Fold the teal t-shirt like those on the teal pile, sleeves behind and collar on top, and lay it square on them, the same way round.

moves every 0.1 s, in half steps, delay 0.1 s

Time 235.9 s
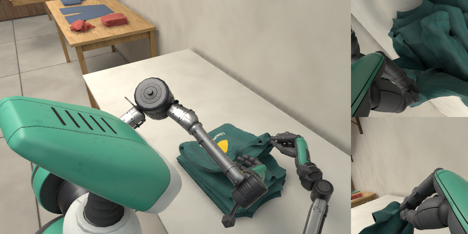C537 R581657422440529574552443564000t514538625i521550625m505555627r487547622l472549609e551672304 L542656392467527591418444487000t514460625i521448626m506456623r487453621l472451609e485601403

R519512473497502497500 L521514472e528544488
R518516475497502497500 L517518473499500498500e527546491
R517518478496504495500 L515520479e520546496
R514522481493504494500 L512524482497498497500e518546497
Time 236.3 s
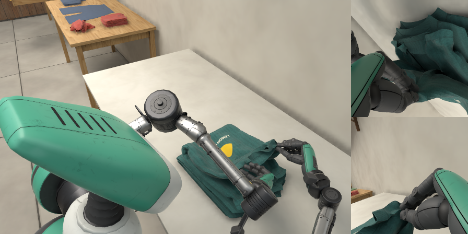C537 R584661417442532575552444564000t514538625i521550625m505555627r487547622l472549609e552672300 L546660387467527590418444487000t514460625i521448626m506456623r487453621l472451609e490610401

R511522485491502493500 L511524485493498499500e513544501
R506524489490502491500 L508524488492496497500e510544504
R507522491490502491500 L505524491491498495500e507536506
R504520494490502491500 L502522495492498497500e502530510
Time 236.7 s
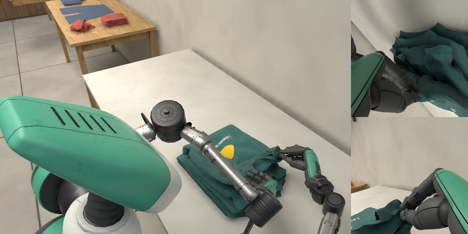C537 R586666415445540574550445567000t514538625i521550625m505555627r487547622l472549609e553672297 L548665384466533588417446488000t514460625i521448626m506456623r487453621l472451609e492618402

R503514497492502492500 L501514497492498497500e501522508
L499508498
R500504500497500499500
L500500500
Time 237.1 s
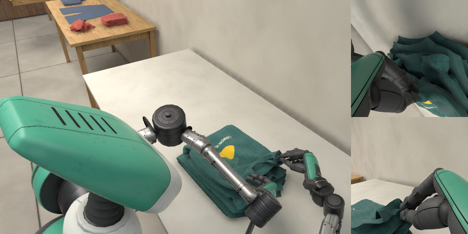C537 R587668414447544573549446568000t514538625i521550625m505555627r487547622l472549609e553672296 L548667384465536586416446489000t515460625i521448626m506456623r487453621l472451609e492621403

hold
R497498499
hold
hold
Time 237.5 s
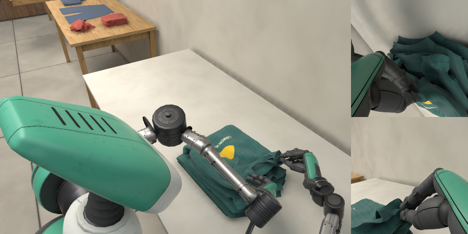C537 R587668414447544572549446569000t514538625i521550625m505555627r487547622l472549609e553671296 L548667384465536586416446489000t515460625i521448626m506456623r487453621l472451609e492621403

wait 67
R502502499 L501502497503500501500
R504506498 L502506495505500502500
R503508497 L501510493506500504500
R503508497 L501510493506500504500e508518488
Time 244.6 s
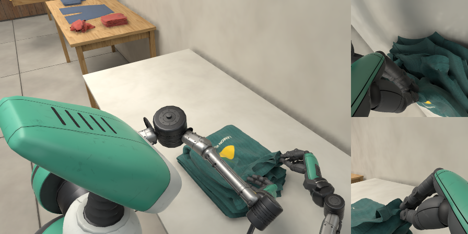C537 R587669414447544572549446569000t514538625i521550625m505555627r487547622l472549609e553672296 L548668383465533587417445487000t514460625i521448626m506456623r487453621l472451609e493622401

R501506497
hold
hold
hold
Rt505539480 Lt505464481i498523489
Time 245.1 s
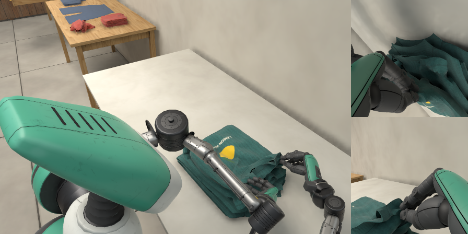C537 R587670414447544572549446569000t514538625i521550625m505555627r487547622l472549609e553672296 L549669383464532588418445487000t514460625i521448626m506456623r487453621l472451609e494624400

Rt504527487i499488494m500493495r500505500l499505501 Lt503475489i499511496m498499499r500494501l499495501
Rt502504496i500506500m499506498r500513501l498513501 Lt501499498i500495500m498487502r500489501l498487501
Rt501487499i499518500m499513499r499521500l499519501 Lt501514499i500484499m499476503r500481501l499481500
Rt500483500i499519500m500513499r500514500l500515500 Lt500520500i499483499m499482502r500480501l500485500
Ri499515500m500510500r501508499 Lt500518501i500484499m500487500r500487499l501492499
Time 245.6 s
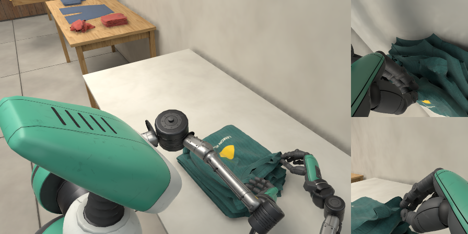C537 R587670414447544572549446569013t516535624i521561626m504564625r487563622l471565610e553672296 L549669383464532588418445487011t515465624i521439626m505439626r487438622l471436610e494624400

Rt500493501i500506500m500504500r501505500l502506499 Lt500507501i500494500m499494500l501494499
Rt500499500i500501500 Lt500501500m500496500r500499499
Rr500503500 Li500502500l501497500
hold
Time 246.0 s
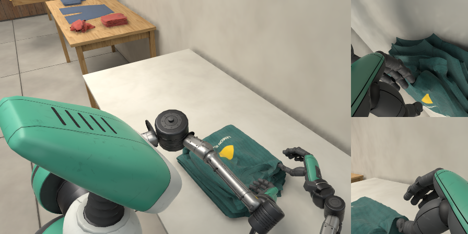C537 R588670414447544572549446569032t515524625i521570626m504570625r488570622l473573609e553672296 L549669383464532588418445487032t515477624i521429626m504430625r487429621l472428609e494624400

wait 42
R503500497 L501500497
R506500493 L503500492
R509498490 L506498489497500499500
R508498488 L506498489
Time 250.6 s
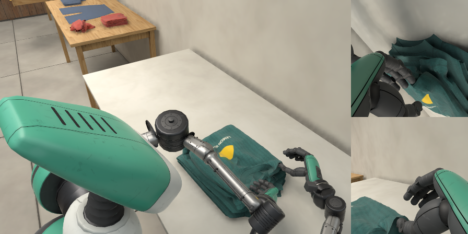C537 R588670413447544572549446569031t515524624i521570626m504570625r488570622l473573609e553672296 L549669382464532588418445487031t515476624i521430625m504430625r487429621l473428609e494624399

R508498488 L506498489497500499500
R508500488 L508500488
R510498487 L509498485497500499500
R510498487 L509498485497500499500
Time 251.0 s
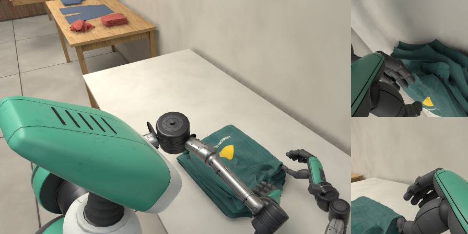C537 R590670411447544572549446569031t515524624i521570626m504570625r488570622l473573609e553672295 L551669379464534587417445487031t515476624i521430625m504430625r487429621l473428609e495624397

R512498486 L508498484497500497500
R512498486e506494489 L509498485497500497500
R512498486499500498500e506492489 L509498485495500498500
R511498485 L508498484
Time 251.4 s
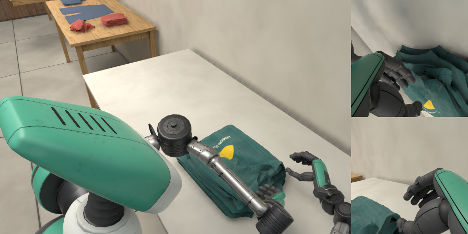C537 R592670408447544572549446569031t515524624i521570626m504570625r488570622l473573609e554671293 L553669376465536586417446489031t515476624i521430625m504430625r487429621l473428609e496625395

R513496484 L510496483495500498500
R513498484 L510498483495500498500
R513498484499500498500 L511496485495500498500
R511498485 L509496485495500498500
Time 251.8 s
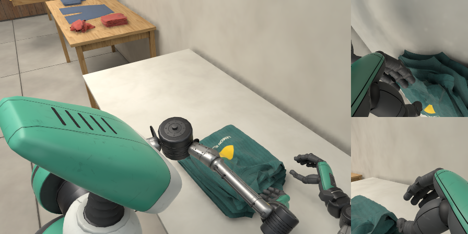C537 R595670405447545572548446569031t515524624i521570626m504570625r488570622l473573609e555670292 L555669373465540585416446491031t515476624i521430625m504430625r487429621l473428609e497625392

R511496485 L509496485495500498500
R512496486497500499500 L508496484495500498500
R512494488 L508494484495502498500
R511490489 L509490485494502496500
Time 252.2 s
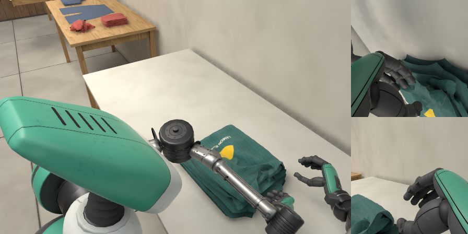C537 R597670402448546572548446569031t515524624i521570626m504570625r488570622l473573609e555670291 L556668370465543584416447492031t515476624i521430625m504430625r487429621l473428609e497625390

R509486490499500498500 L509488485494502496500
R509482490 L511484485494500496500
R509478490498500496500 L510480483493502499500
R509476490 L508476484493502499500
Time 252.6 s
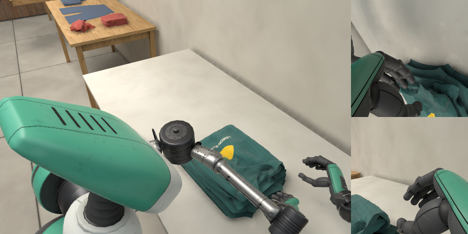C537 R600667400448547571547446570031t515524624i521570626m504570625r488570622l473573609e557668290 L559666367467548582414449495031t515476624i521430625m504430625r487429621l473428609e498624388

R507472491497498499500 L507474486492502497500
R507470491497498499500 L508470488492500497500e497472493
R507468491497500497500 L507468491492500497500e495464493
R508468488497502497500 L505466491492498497500e495466493
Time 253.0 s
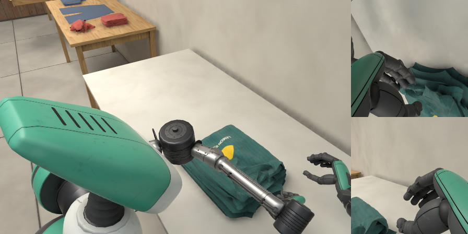C537 R601662398448549570546447571031t515524624i521570626m504570625r488570622l473573609e558665289 L561661364469552579413450499031t515476624i521430625m504430625r487429621l473428609e497620386

R507464486497502497500 L504464494492498497500e492466497
R506468484495502498500 L501462497491496495500e493466499
R506464482493502499500 L497458503491496495500e490470508
R501464478491502499500e506484489 L490456508489496494500e486466519
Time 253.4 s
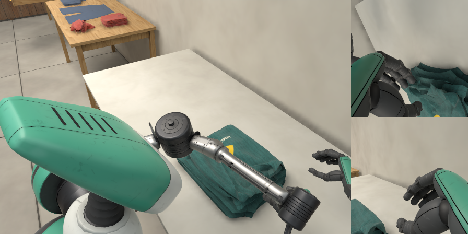C537 R603655395450552569546448572031t515524624i521570626m504570625r488570622l473573609e560661286 L561654363469558576412453500031t515476624i521430625m504430625r487429621l473428609e496613387

R497462471486504504500e511470465 L484450518488494492500e477450529
R490460465482504508500e515462453 L476444525488492492500e468438537
R486458461476506510500e515454448 L466438532487492490500e461440547
R480454458474506511500 L461434536487494490500e453442552
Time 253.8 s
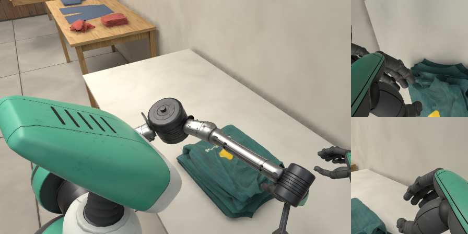C537 R602648389450558565549458576031t515524624i521570626m504570625r488570622l473573609e562654278 L558644366469565570410457500031t515476624i521430625m504430625r487429621l473428609e490602394

R477454455470506511500 L454430541486494488500e450448556
R476454454469506513500 L453430544488492488500e443450554
R474456454469504515500 L452430546488492488500e436452553
R474456454469504515500 L450430547487494490500e435460551
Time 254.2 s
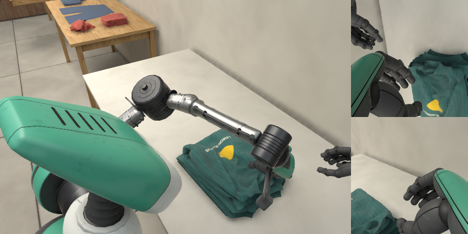C537 R597639380448566554556478580031t515524624i521570626m504570625r488570622l473573609e563644271 L549630374473573562406466500031t515476624i521430625m504430625r487429621l473428609e478592405

R474458454468504516500 L450432547487494490500
R475458456468504516500 L452432546489494489500
R474460459469504515500 L454436545489494489500
R477464460473502513500 L455440543489494489500
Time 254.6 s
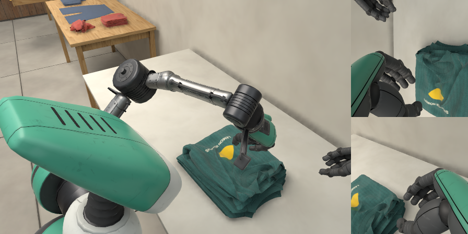C537 R592631370442570541559502581031t515524624i521570626m504570625r488570622l473573609e564636269 L539617383477580555404473499031t515476624i521430625m504430625r487429621l473428609e466588415

R477466462475502513500 L458444539490494491500
R479470465475502513500 L461448536492494490500
R482472468479502511500 L464454533492496492500
R485476474482500510500 L469460528493498494500e462494518
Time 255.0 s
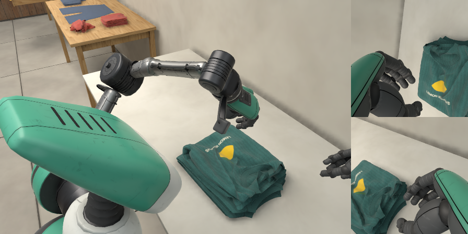C537 R588625362436571530560522577031t515524624i521570626m504570625r488570622l473573609e564631269 L531606391481586548402480497031t515476624i521430625m504430625r487429621l473428609e457588422

R489484485488500507500 L482474519497498497500
L492488508
R499500498
L502500499500500500500
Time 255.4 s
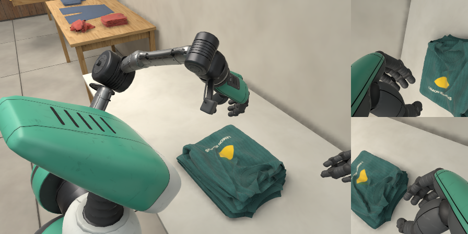C537 R586622359433570525559530575031t515524624i521570626m504570625r488570622l473573609e564629270 L528602394482587546402482496031t515476624i521430625m504430625r487429621l473428609e454587423

hold
Lt504498500i500496500m500499500
Lt529485498i501477500m500487503r500495501l500499500
Lt548465485i503454493m499458502r499478502l497491500
